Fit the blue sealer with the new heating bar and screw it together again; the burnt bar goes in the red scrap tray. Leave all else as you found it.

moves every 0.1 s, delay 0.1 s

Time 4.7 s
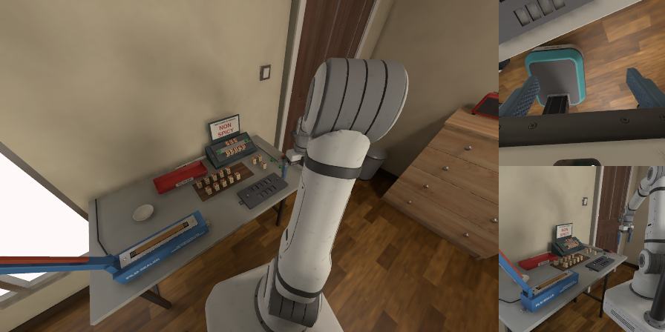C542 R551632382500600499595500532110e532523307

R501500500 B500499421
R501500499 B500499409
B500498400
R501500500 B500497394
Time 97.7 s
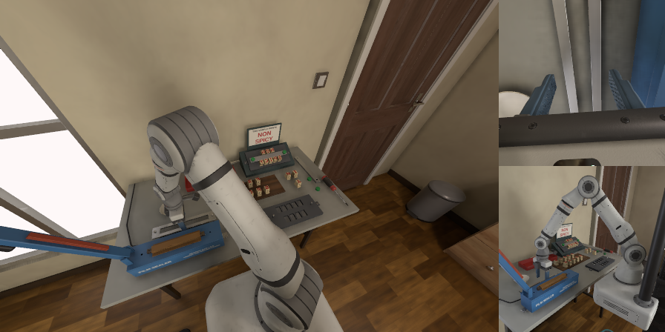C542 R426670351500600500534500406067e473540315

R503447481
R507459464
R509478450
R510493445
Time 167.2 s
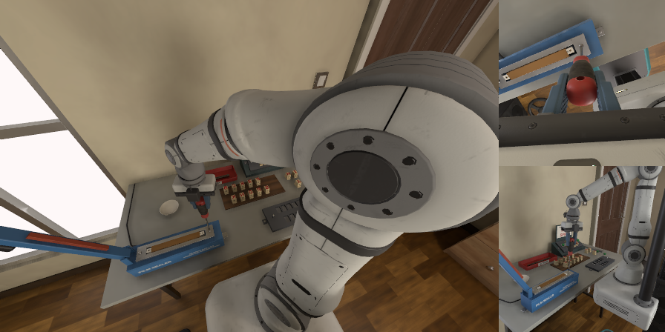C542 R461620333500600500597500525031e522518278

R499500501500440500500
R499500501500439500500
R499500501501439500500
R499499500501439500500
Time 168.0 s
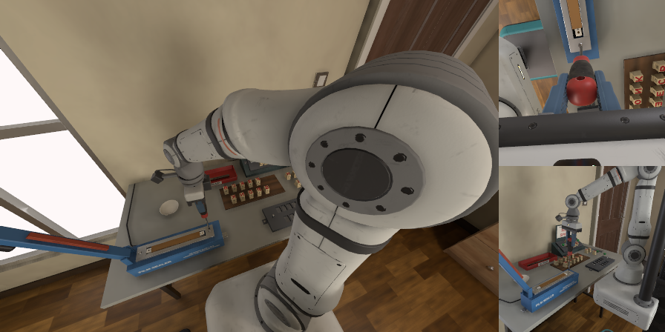C542 R460620333500600500454500589031e521518278

R500499499501440500500
R499500499501439500500
R499501499501439500500
R500502499500443500500
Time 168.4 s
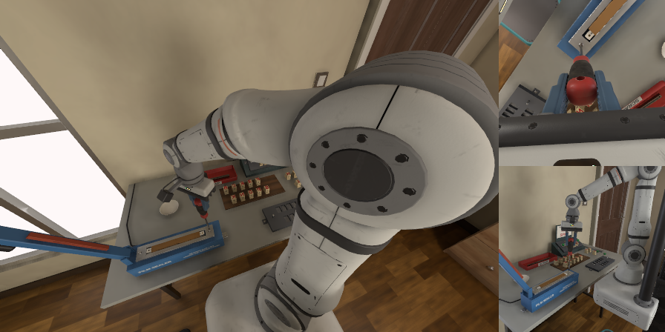C542 R460620333500600500402500520031e522518278

R501503499500464500500
R501505500500491500500
R500504501500523500500
R500503501500547500500
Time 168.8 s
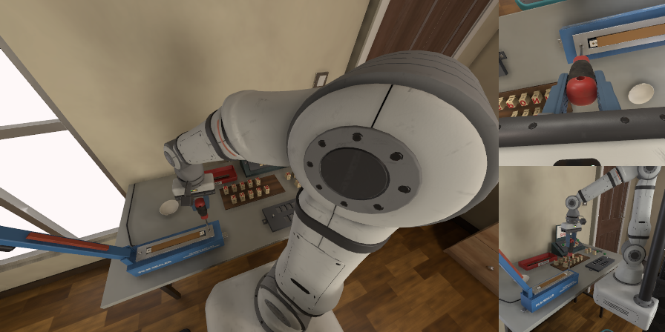C542 R460621333500600500401500483031e521518279

R500502501500559500500
R501502501500561500500
R501502501500562500500
R501502501500562500500
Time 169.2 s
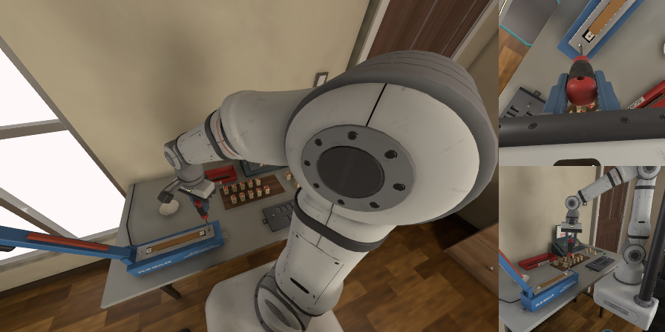C542 R460621333500600500422500562031e521518279

R501502501500561500500
R501502501500561500500
R501502501500562500500
R501502500500562500500
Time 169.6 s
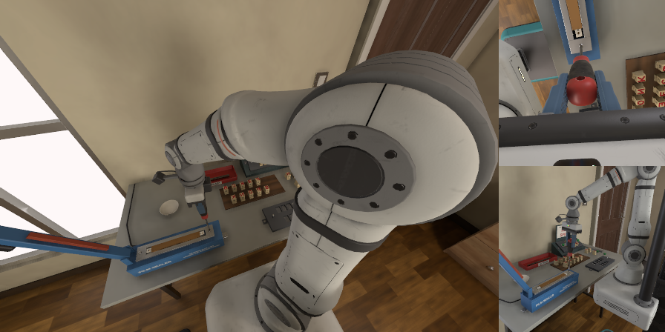C542 R460621333500600500500500600031e521518279

R501502500500562500500
R501502500500562500500
R501502500500561500500
R501502500500561500500
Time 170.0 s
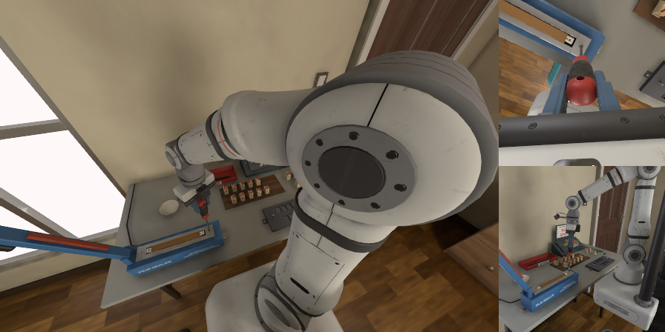C542 R461621333500600500578500562031e521518279

R501502499500562500500
R501502499500562500500
R500502499500561500500
R500502500500562500500
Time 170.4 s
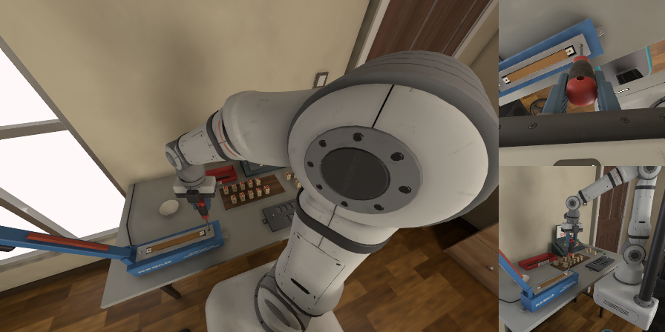C542 R461621333500600500597500478031e522518278

R500502500500562500500
R500502500500562500500
R499502500500561500500
R499502500500557500500
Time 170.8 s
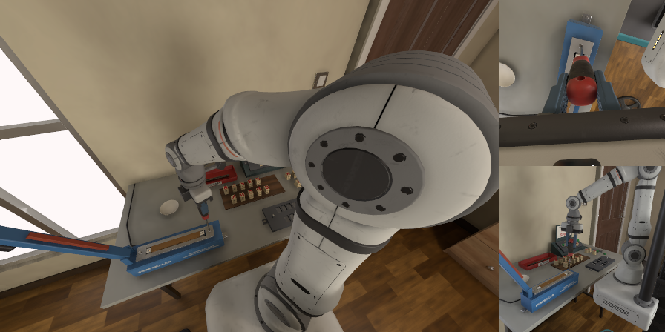C542 R461621333500600500543500410031e521518278

R499501500500537500500
hold
R500501500500503500500
hold
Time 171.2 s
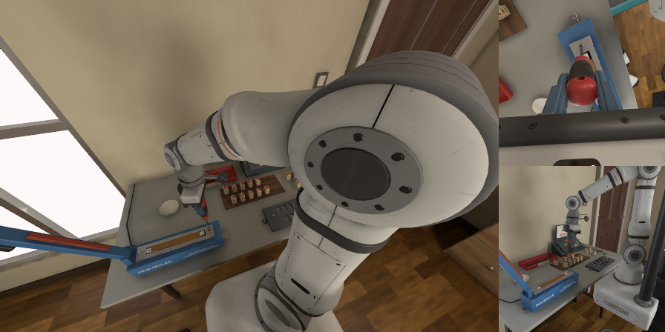C542 R460621332500600500501500400031e521518278

hold
R500497500
R500492500500499500500
R498485499500493500500
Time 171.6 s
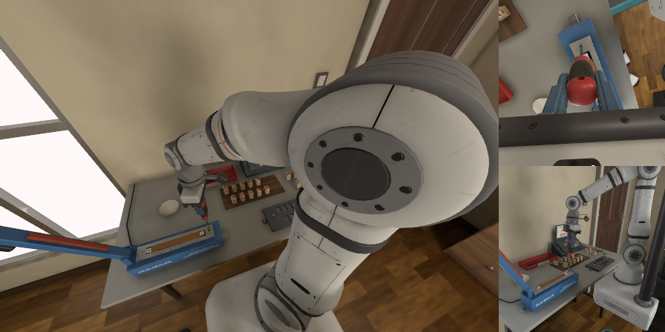C542 R460621332500600500501500400031e522518278

R494482498500485500500
R488488496500470500500
R483496494501456500500
R480499493501448500500
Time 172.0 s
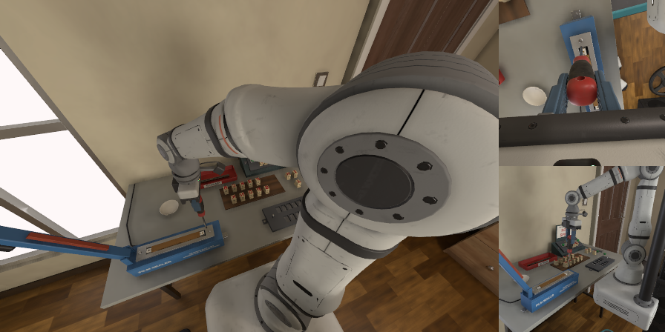C542 R457615331500600500533500406031e522518278

R479500492500446500500
R479500492500446500500
R479500493500446500500
R479499493500446500500
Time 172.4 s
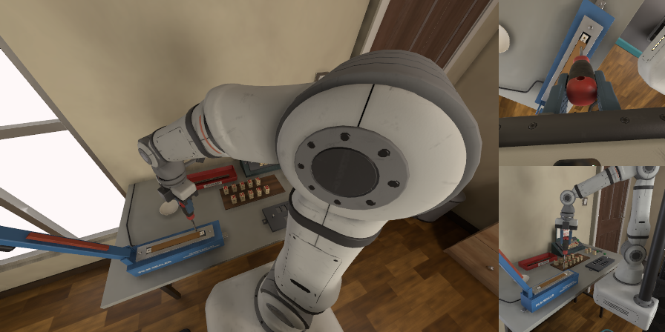C542 R448615328500600500591500458031e517518281

R479499493500446500500
R480500493501446500500
R479500492501446500500
R479499492500446500500
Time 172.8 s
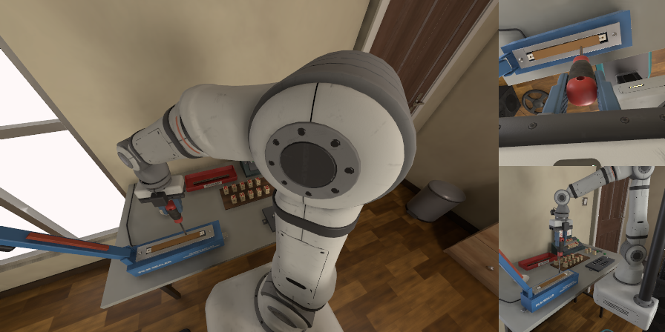C542 R439615325500600500593500536031e512518283

R479499493500445500500
R480500493500445500500
R480500493501446500500
R479499493501446500500
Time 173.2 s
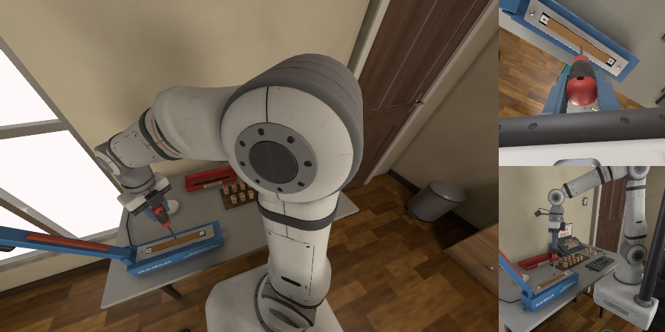C542 R430615322500600500539500592031e506519285

R479499493500446500500
R479500492500446500500
R480500493500446500500
R480499492500445500500
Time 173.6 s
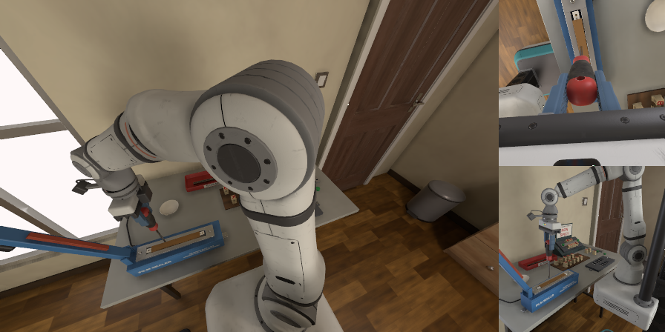C542 R421615319500600500461500592031e500521286

R479499493500446501500
R479500493501446501500
R480500493501446500500
R480499492501445500500
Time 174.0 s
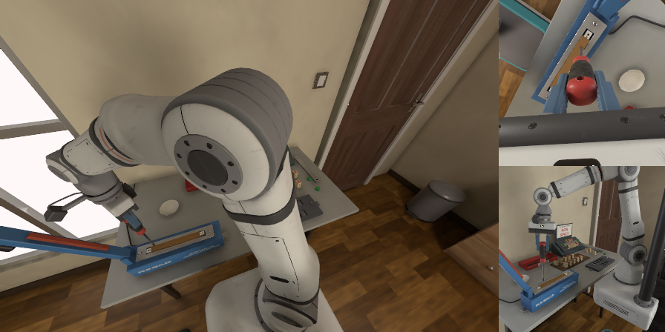C542 R412615316500600500406500535031e493523287

R479499492500446500500
R480499493500448500500
R482501494500452501500
R488508496500466501500
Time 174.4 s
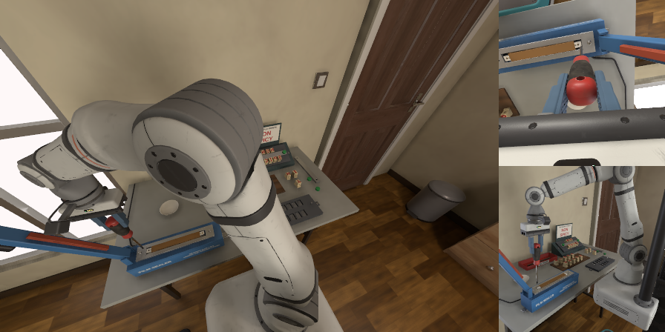C542 R404615313501600500405501468031e488525288

R493514498500481500500
R497511499500492500500
hold
hold
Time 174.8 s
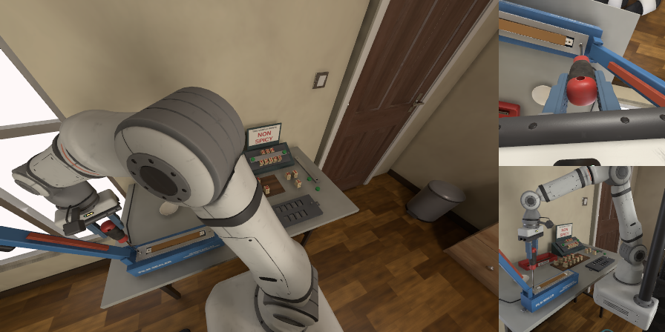C542 R401619312500600500422500437031e484526288

hold
R500505500
R500509500500504500500
R500507501500525500500
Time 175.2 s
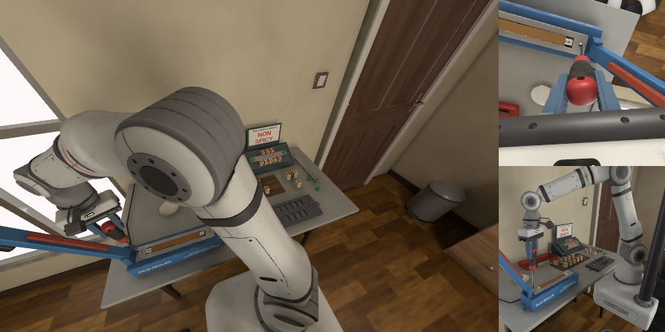C542 R401620312500600500422500438031e483527288

R500504501500547500500
R500504501499559500500
R500504501499561500500
R500504501500561500500
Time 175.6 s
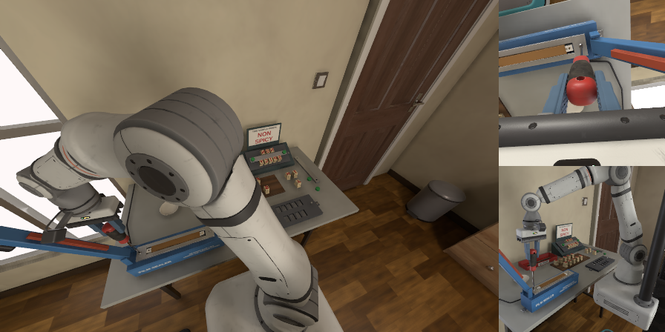C542 R401620312500600500400500500031e483527288

R500504501499562500500
R500504502499562500500
R501504501499562500500
R501504501500562500500
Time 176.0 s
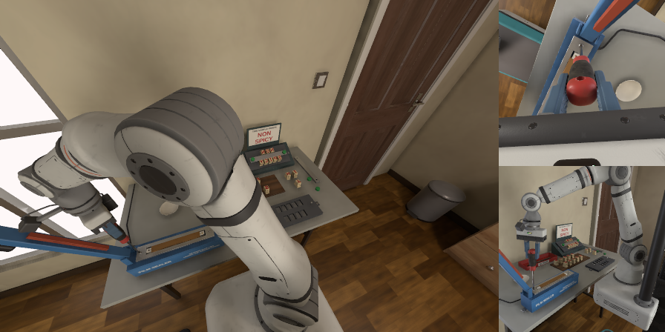C542 R401621313500600500438500578031e483527288

R501504500500561500500
R501504500499561500500
R501504500499562500500
R501504500499562500500
